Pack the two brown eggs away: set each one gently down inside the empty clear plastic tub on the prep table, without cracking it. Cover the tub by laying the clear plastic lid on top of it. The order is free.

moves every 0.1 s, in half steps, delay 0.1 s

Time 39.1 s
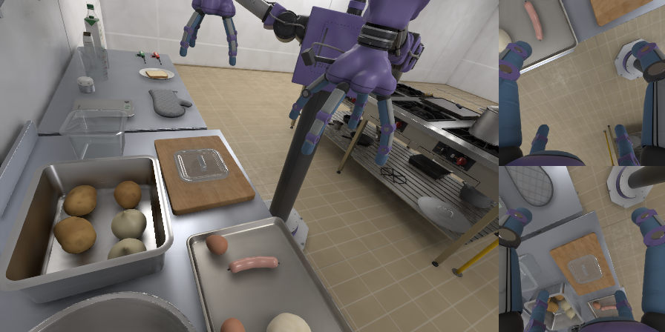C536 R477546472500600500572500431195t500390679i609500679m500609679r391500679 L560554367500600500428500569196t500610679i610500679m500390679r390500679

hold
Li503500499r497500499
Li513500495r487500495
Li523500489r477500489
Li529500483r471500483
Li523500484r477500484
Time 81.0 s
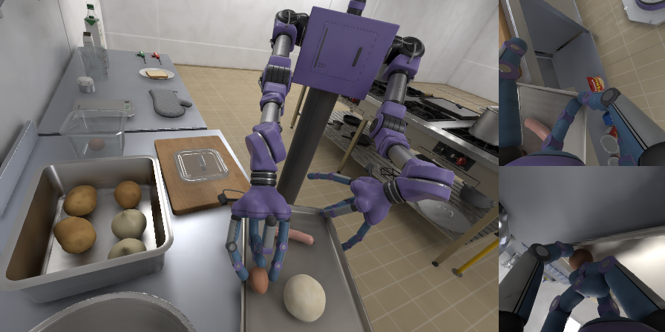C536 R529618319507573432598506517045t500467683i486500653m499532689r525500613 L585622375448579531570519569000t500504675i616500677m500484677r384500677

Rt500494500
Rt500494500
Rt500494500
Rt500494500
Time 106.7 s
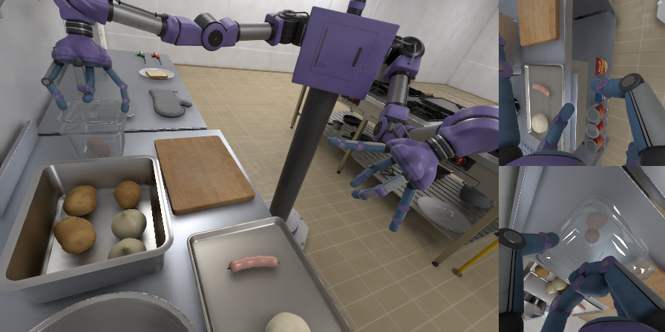C536 R399586413509594467595501530134t500438678i486500653m501592679r525500613 L592590367440579507535519592045t500532679i643500660m500468679r354500658

R501504494503502505500
R504510488507502509500
R502522490
R493530495498500500500
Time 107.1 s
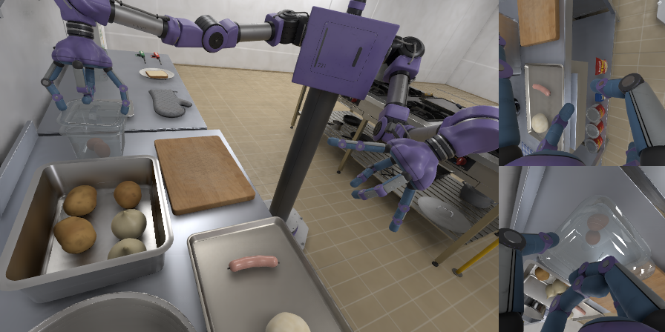C536 R399587412506595469596504529134t500438678i486500653m501592679r525500613 L592590367440579507535519592045t500532679i643500660m500468679r354500658

R490524500492498497500
R493514503490498496500
R496506501
R498502500
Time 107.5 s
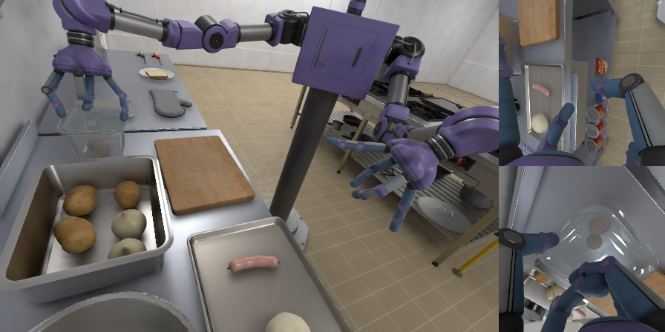C536 R398592411507594466595504530134t500438678i486500653m501592679r525500613 L592590367440579507535519592045t500532679i643500660m500468679r354500658

hold
R500500500
hold
hold
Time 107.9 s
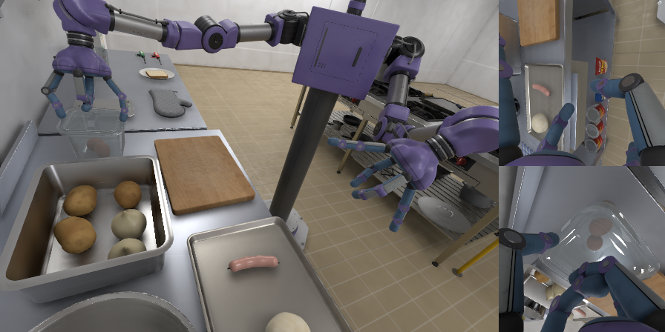C536 R397592411507593465595504530134t500438678i486500653m501592679r525500613 L592590367440579507535519592045t500532679i643500660m500468679r354500658

hold
R500500500
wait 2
R501500504
R503502507
R503502509
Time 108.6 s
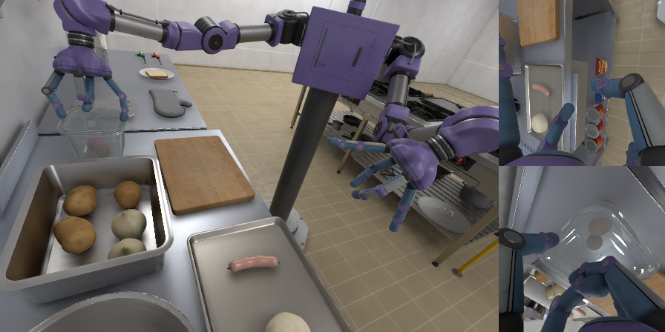C536 R398592412507593465595504530134t500438678i486500653m501592679r525500613 L592590367440579507535519592045t500532679i643500660m500468679r354500658

R503500509
R501502508500500498500
R499504508501500496500
hold
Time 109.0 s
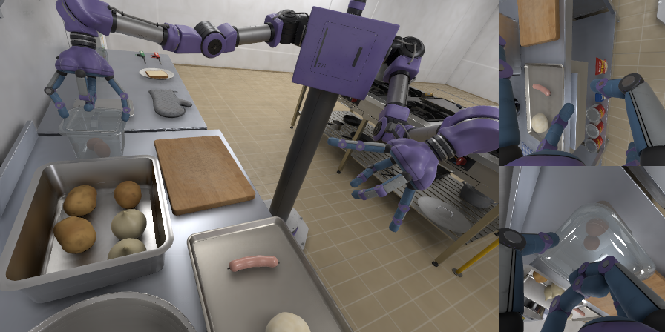C536 R398593413508593465595503530134t500438678i486500653m501592679r525500613 L592590367440579507535519592045t500532679i643500660m500468679r354500658

R498502498500500498500
R497502495500500498500
R499502494
hold
